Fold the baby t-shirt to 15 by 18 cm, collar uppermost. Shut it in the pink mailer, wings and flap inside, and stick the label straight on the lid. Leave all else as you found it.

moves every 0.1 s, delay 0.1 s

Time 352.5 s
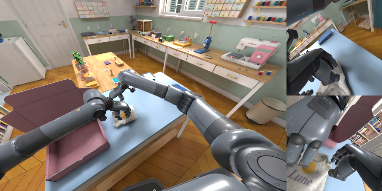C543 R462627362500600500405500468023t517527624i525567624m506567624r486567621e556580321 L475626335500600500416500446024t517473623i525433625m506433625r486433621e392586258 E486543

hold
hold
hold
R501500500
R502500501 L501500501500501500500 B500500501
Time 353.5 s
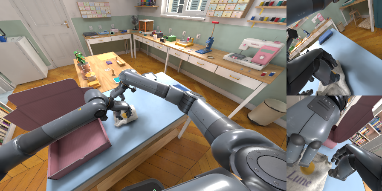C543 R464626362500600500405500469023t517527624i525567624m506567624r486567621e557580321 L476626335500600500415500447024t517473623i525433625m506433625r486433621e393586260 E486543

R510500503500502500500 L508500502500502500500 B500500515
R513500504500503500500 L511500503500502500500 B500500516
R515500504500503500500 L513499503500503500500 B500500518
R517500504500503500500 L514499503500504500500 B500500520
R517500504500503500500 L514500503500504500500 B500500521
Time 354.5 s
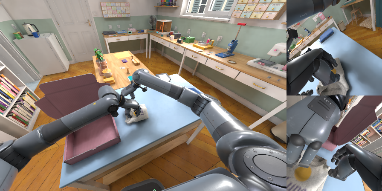C543 R481626367500600500402500481023t517527624i525567624m506567624r486567621e573582318 L491626338500600500410500457024t517473623i525433625m506433625r486433621e402587270 E486543

R524500504500505500500 L519499502500504499500 B500500524
R523500503500504500500 L519500501500504499500 B500500523
R523500502500504500500 L519500501500505500500 B500500523
R523500502500505500500 L519500501500505500500 B500500521
R523500502500505500500 L519499501501504500500 B500500520
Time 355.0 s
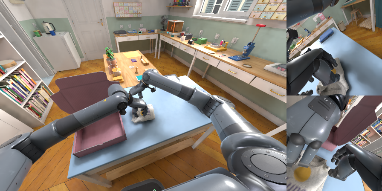C543 R494627368500600500401500490023t517527624i525567624m506567624r486567621e584581315 L501626339500600499406500466024t517473623i525433625m506433625r486433621e409588277 E486543

R523500502500504500500 L518500500501504500500 B500500518
R521500501500503500500 L517500500500504500500 B500500517
R519500500500503500500 L516500500500504500500 B500500516
R517500500499503500500 L514500500500503500500 B500500514
R516500500499503500500 L512499499500503499500 B500500512
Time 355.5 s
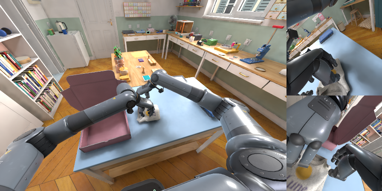C543 R506627369500600500400500497023t517527624i525567624m506567624r486567621e592581311 L510626340499600500404499473024t517473623i525433625m506433625r486433621e416588281 E486543

R515500501500503500500 L511499499500503499500 B500500509
R513500500500503499500 L510499499500502500500 B500500507
R510499500 L509500499500502500500 B500500505
R508500500500501500500 L507500500
R506500500500501500500 L505500500500501500500
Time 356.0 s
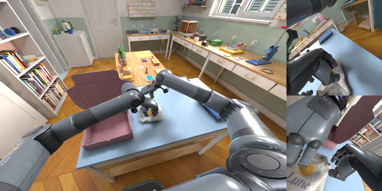C543 R512626369500600500400500501023t517527624i525567624m506567624r486567621e597580308 L516626339500600500403500477024t517473623i525433625m506433625r486433621e420587283 E486543

R505500499500501500500e505496498 L504500499
R503500499500501500500 L503500499500501500500
hold
hold
hold
L500500500 E506500
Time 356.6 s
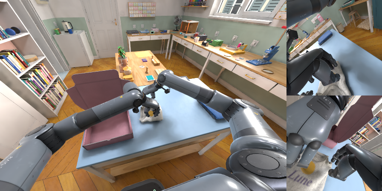C543 R514627369500600500400500503023t517527624i525567624m506567624r486567621e599579307 L517626339500600500402500478024t517473623i525433625m506433625r486433621e422587284 E486543

E517500
E526500
E522500
hold
hold
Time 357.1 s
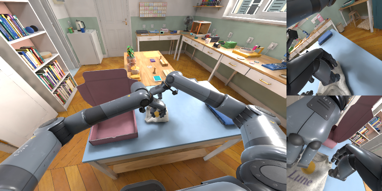C543 R527627368500600500401500512023t517527624i525567624m506567624r486567621e606579298 L527626338500600500401500487024t517473623i525433625m506433625r486433621e427587291 E491543

hold
hold
R499500500
hold
R500500500t500497500i500502500m500502500r500502500 Lt500502500i500498500m500498500r500497500
R502504499t500495500i500505500m500505500r500505500 L501505502t500505500i500495500m500495500r500495500
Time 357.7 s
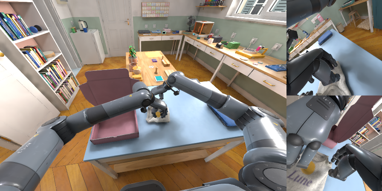C543 R528627367500600500401500513023t517527624i525567624m506567624r486567621e606579297 L528626337500600500401500488024t517473623i525433625m506433625r486433621e427587292 E491543

R504510499 L503510504
R505515499 L504514505
R504516499 L504516505
R503517498 L503517505
R502516498 L501516505
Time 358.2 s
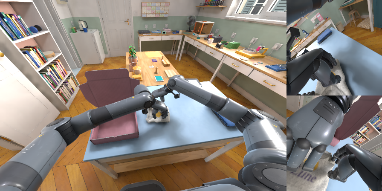C543 R530633367500600500401500513033t517522624i526572624m506572624r485572621e606581296 L530633340500600500401500488033t517478623i526428625m506428625r485428621e430589292 E491543

R499515499 L498515503
R495514500 L495514502
R492512500 L492513501
R492510500 L492511500
R494509500 L494510500
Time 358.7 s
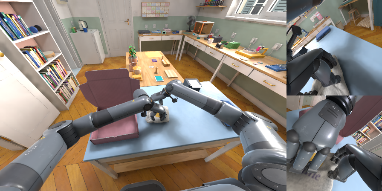C543 R528641367500600500401500513033t517522624i526572624m506572624r485572621e605584296 L528641341500600500401500488034t517478623i526428625m506428625r485428621e430592291 E491543

R497508500 L497508500
R499507500 L499507500
R499506500 L499506500
R499506500
hold
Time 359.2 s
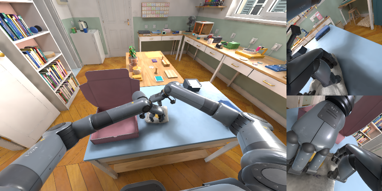C543 R527643367500600500401500513034t517521624i526571624m506571624r485572621e603586297 L526643342500600500401500488033t517478623i526428625m506428624r485428621e429593290 E491543

Ri500501501m500501501
hold
Rt501502500m500502501 Lr500500501
Rt501503500
Rt500505500i500496500m500497500r500497500 Lt500497500i500503500m500503500r500503500
Rt500506500i499494500m500495500r500495500 Lt500495500i500505500m500505500r501506500
R500505500t500506500i499494500m500495500
Rt500506500i499493500m500495500r500495500 Lt500496500i500505500m500504500r500505500
Rt501507499i499493499m500495500r500495500 Lt500496500i500505500m500504500r501506500
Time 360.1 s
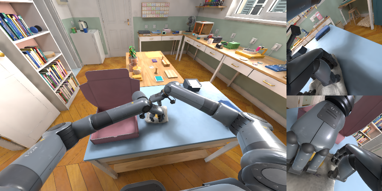C543 R526643367500600500401500513028t516523624i525567625m506567625r486568621e603586297 L527643342500600501401500489026t517475623i525432625m506432624r486432621e429593290 E491543

Ri499492499m500495500r500495500 Li500505500m500504500r501506500
Rt501504499i499492499m500495500r500495500 Lt500496500i499505500m500504501r501506500
Rt500501500m500495500r500495500 Lt500495500i499506500m500504501r501507499
Ri499493500m500495500r500495500 Lt500495500i499506500m500504501r501507499
Ri499493499m500495500r500495500 Lt500495500i499506500m500505500r501506499
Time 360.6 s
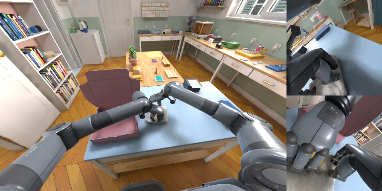C543 R526643367500600500401500513018t517525624i525560625m506560625r486560621e603586297 L527643342500600501401500489017t517471624i525439625m506437625r486439622e429593290 E491543

Ri499492499m500495500r500495500 Lt500494500i499506500m500506500r500505500
Ri499491499m500494500r500495500 Lt500494500i499507500m500506500r500505500
Rm500494500r500495500 Lt500493500i499508499m500506500r500505500
Ri500498499m500494500r500495500 Lt501492499i499507498m500501499r501506500
Rt500505499i500498499r500495500 Lr501506499
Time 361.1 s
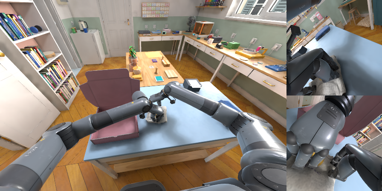C543 R526643367500600500401500513013t516524624i524554626m506554625r487553621e603586297 L527643342500600501401500489006t516467625i524447626m506442625r487447622e429593290 E491543

Rt501513498i499492498m500497498 Lt502485495i499508497m500505498
Rt502520495i499487495m500495496 Lt503475491i499512495m500509498
Rt502525493i499484494m500494496 Lt504468487i499516493m500510497
Rm500493497r500499500
hold
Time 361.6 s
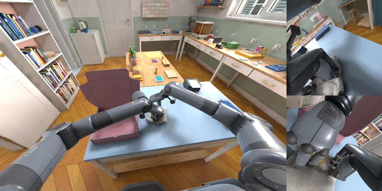C543 R526643367500600500401500513008t516528624i524551625m506552625r487548621e603586297 L527643342500600500401500489000t515465625i524451624m506446624r487450622e429593290 E491543

Ri499486494 Lm500508497
R501505501t503523493i499485494m500492496
R501502501 L499501501i499516493
R501499501 L499498501t506469487
R501495501t503524493 L499494500t506469487
R501491500 L499489500
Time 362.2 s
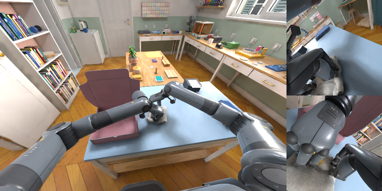C543 R526642367500600500401500513006t516528624i524550625m506552625r487547621e603586297 L526643341500600500401500489000t514464624i524452624m506447625r487450622e429593290 E491543

R501487500m500491496 L500486500
R501486500 L500485500
R500486500 L500486500
R500487500t503525492 L500487499
R500489500 L501489499
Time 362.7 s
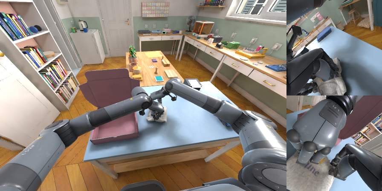C543 R527636367500600500401500513006t516528624i524549625m506551625r487547621e605583297 L526636341500600500401500488000t514464624i524452624m506447625r487451621e428590291 E491543

R500491500 L501491500
R500495500 L500494500
hold
hold
hold
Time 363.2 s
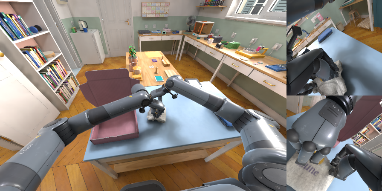C543 R527632367500600500401500513006t516528624i524549625m506551625r487547621e605582297 L526632341500600500401500488000t514464624i524452624m506447625r487451621e428589292 E491543

hold
hold
R499500500
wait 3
R500494500 L500494500
R499487500 L499487500
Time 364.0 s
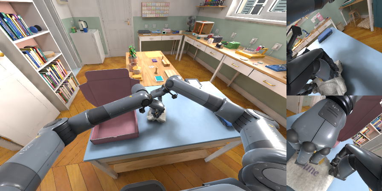C543 R526632367500600500401500513006t516528624i524549625m506551625r487547621e605582297 L526632341500600500401500488000t514464624i524452624m506447625r487451621e428589292 E491543

R499481500500499500500 L498481500500499500500
R499479500 L498479500
R498477500500499500500e501489504 L498477500500499500500m500508496
R497476499500499500500e501488504 L497477499
R496476498500498500500 L496476498500498500500
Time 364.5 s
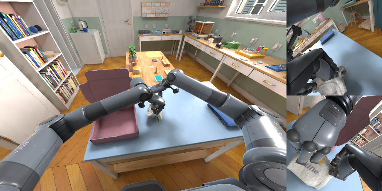C543 R526623367500600500401500512006t516528624i524549625m506551625r487547621e605578298 L526622341500600500401500487000t514464624i524452624m506447625r487451621e427586293 E491543

R494476497500497500500 L495476497500498500500
R492477495500497500500 L494477495500497500500
R489479494500497500500 L492479494500497500500
R487482492 L491481493500497500500
R486483492500498500500 L491483493
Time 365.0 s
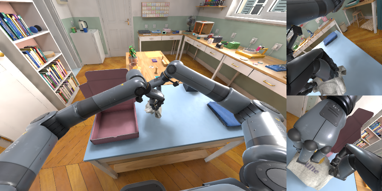C543 R521609364500600500400500507006t516528624i524549625m506551625r487547621e604574301 L522609339500600500402500482000t514464624i524452624m506447625r487451621e423581293 E491543

R488486493500497500500 L492487492499498501500
R491490494 L493490494
R495495496 L497494496
L499498498500500500500
hold
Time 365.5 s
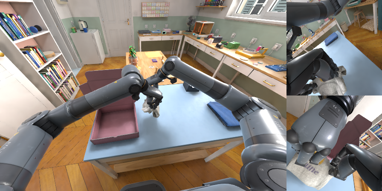C543 R516604361500600500400500504006t516528624i524549625m506551625r487547621e603572303 L519603336500600499402500480000t514464624i524452624m506447625r487451621e420579293 E491543

R500500500
hold
L500500500
R498499499500499500500 L499500499500499500500
R495499497 L497499497e493497498
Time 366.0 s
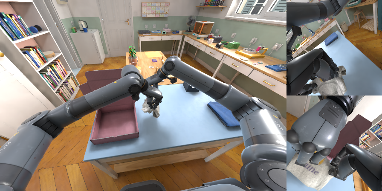C543 R516604361500600500400500504006t516528624i524549625m506551625r487547621e603572303 L519603336500600499402500480000t514464624i524452624m506447625r487451621e419579292 E491543

R492498495500498500500 L495498495500498500500
R490498494500497500500 L493498494500498500500
R489498493500497500500 L492498494500497500500
R489498493500498500500 L491499494500497500500
R487498493500498500500 L489499493500497500500
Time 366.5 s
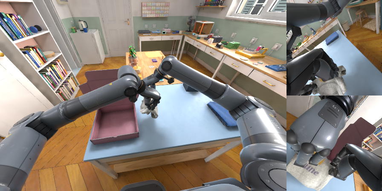C543 R511603358500600500400500500006t516528624i524549625m506551625r487547621e601573304 L516602333500600499403500475000t514464624i524452624m506447625r487452621e416579291 E491543

R486499492500497500500 L488499493
R483499491500497500500 L485499493500498500500
R480499492 L481500493500498501500
R476500493500499500500 L476500493
R473500494500498500500e483498511 L473500494500499500500
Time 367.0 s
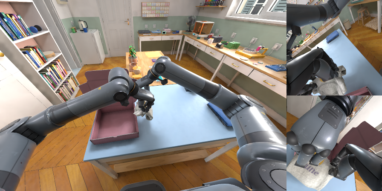C543 R502602354500600500400500496006t517528624i524549625m506551625r487547621e597573307 L507602329500600500404500472000t514464624i524452624m506447625r487452621e408579286 E491543

R471500496 L471500496
R470500496500499500500 L470500496500499500500
R472500496500499500500 L471501496500498501500
R475500496 L474501496
R477504496 L477504496
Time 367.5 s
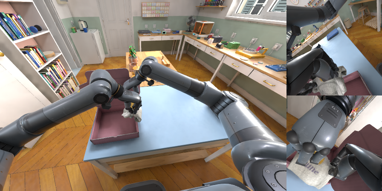C543 R488602352500600500400500494006t517528624i524549625m506551625r487547621e586573312 L493602327500600500405500470000t514464624i524452624m506447625r487452621e397579275 E491543

R478508496 L478508496
R479512496 L479512496
R481514496 L482514497
R486516497 L486516498
R492517498 L491517499
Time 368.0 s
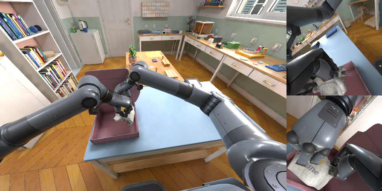C543 R476608350500600500400500494006t517528624i524549625m506551625r487547621e578576315 L481608325500600500405500469000t514464624i524452624m506447625r487452621e390579265 E491543

R496519499 L495519499
R497521499 L497521499
R497522499 L497522499
R497522500 L497522500
R497520500 L497520499
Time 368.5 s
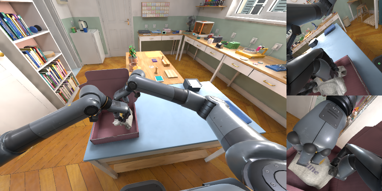C543 R473619349500600500400500494006t517528624i524549625m506551625r487547621e575580314 L478619325499600500405499469000t514464624i524452624m506447625r487452621e389582260 E491543

R495517499 L496517499
R492514498 L493514499
R490513498 L490513498
R489512498 L489511498
R489510498 L489510498
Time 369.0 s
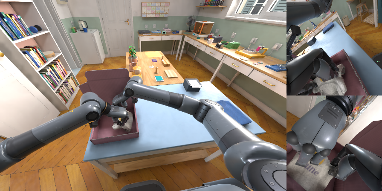C543 R469628349500600500400500494006t517528624i524549625m506551625r487547621e572584313 L474628324500600500405499469000t514464624i524452624m506447625r487452621e388585256 E491543

R490509498 L490509498
R491509497 L491509498
R492508498 L492509498
R493507499 L492508498
R493507499 L493507499
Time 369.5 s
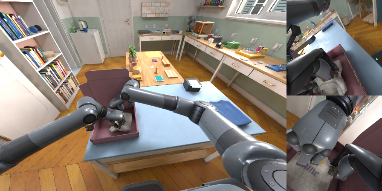C543 R464633348500600500400500494006t517528624i524549625m506551625r487547621e567586313 L469633323499600500405499470000t514464624i524452624m506447625r487452621e386585252 E491543

R493507498 L493506499
R494506499 L494506499
R495505499 L494505499
R496503499 L496504499
hold
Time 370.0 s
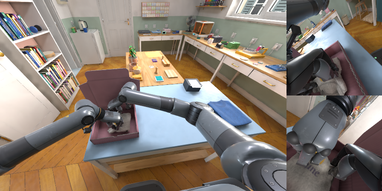C543 R461636347500600500400500494006t517528624i524549625m506551625r487547621e564588313 L465636322499600500405499469000t514464624i524452624m506447625r487452621e385584249 E491543

hold
L500499500
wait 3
L500499500
hold
hold
R500501500
R499503500 L499503499
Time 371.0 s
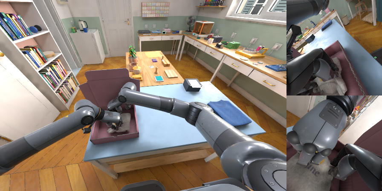C543 R460637347500600500400500494006t517528624i524549625m506551625r487547621e564588313 L465636322499600500405499470000t514464624i524452624m506447625r487452621e385584249 E491543

R499505499 L498506499
R498507499 L498508500
R498509500 L498509500
R498509500 L498509499
R498507499e498500500 L498507499
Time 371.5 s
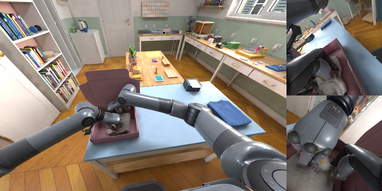C543 R460640347500600500400500494006t517528624i524549625m506551625r487547621e563589312 L464640322499600500405499470000t514464624i524452624m506447625r487452621e385585248 E491543

R499504499e499498501 L499504499
R500502500
hold
hold
R499501500t502523493i499488495m500493496r500502500 L499501500500499499500t506471488i499514493m500506496r500499500
Rt501512497i500501500m500503499r499509501 Lt504486495i500501499m500497499r499491501
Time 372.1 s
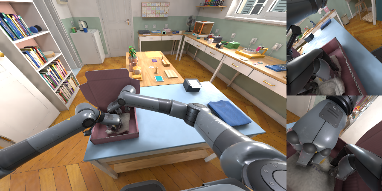C543 R459641347500600500400500494006t517528624i524549625m506551625r487547621e562589312 L464641322500600500405500470000t514464624i524452624m506447625r487452621e385586248 E491543

R499502500t500498499i502516501m500514500r498518501 L499501500t503507499i502483501m500486500r498483501
Rt500491499i502523501m500524500r498521500 Lt503518500i502480500m500481500r498480500
Rt500489500i502523498m500521499r498520500 Lt502522500i502476499m500482500r498479499
Rt500489500i502520497m500512499r499512499 Lt500514500i501485499m500485499r498484498
R501500500t500492500i501513497m500503500 Li501493500m500490500r499488499
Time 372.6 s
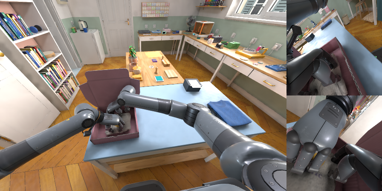C543 R459642347500600500400500494036t517521623i526572625m506574625r485572622e562589312 L464641322500600500405500469035t517479624i526428624m506427624r485428621e385586247 E491543

Ri500504500 Lm500493500r499493499
Ri500498501m500499500 Lr500500501
R499500500t501505500i500499502r500498500 L500500500t500499500i500501500m500499500r500504501
Rt501513499i500497500m500498499 L499500500t500495500m500498500r500503501
R499500500t501519497i500494500m500496499 Lt501488498i500505499m500502500r501506500
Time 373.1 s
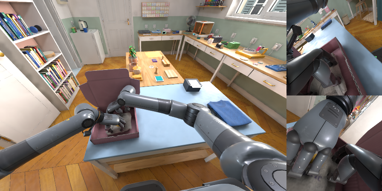C543 R459642347500600500400500494043t517518623i526579625m506575624r485574621e562589312 L464641322500600500405500469043t517482623i526425625m506419624r485422621e385586247 E491543

R498500500t501519496i499492499m500496499r500499500 L498501500t501481497i499509499m500505500
Rt501511498m500496500r500498500 Lt501482496i499510499m500506500
R498501499t500502500i500498500r500496500 L498501499t501490498m500505500r500503500
Rt500497502r500496500 Lt500499500i500503500m500504500r500505500
R499500500t500496502i500501501r500496500 L499500500t499505502i500499500r500505500
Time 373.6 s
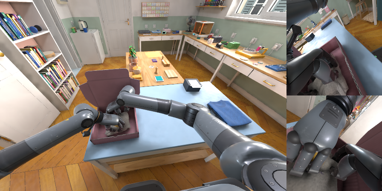C543 R458642347500600500400500494020t517534621i526572624m506570624r485570621e561589312 L463641322500600500405500469015t518462620i525435624m506425624r485428621e385585247 E491543

R498500500t500496501m500499500 L498500500t499506502r500505500
R498501499t500497501r500498500 Lt499505502
R498501499r500498500 L498501499t500504502i500499501
Rt500498501 Lt500503501i500499501
Ri500501500 L499500500r500502500
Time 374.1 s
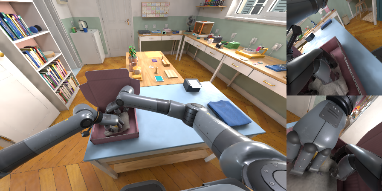C543 R457642347500600500400500494024t517530623i526572625m506569624r486566621e560589312 L462642322500600500405500469022t517469623i525433624m506427624r486433621e384585246 E491543

R499501500 L499500500m500501501
Lt500501500
Rt500499500
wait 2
Lt500501500
R501500500
L500501500
hold
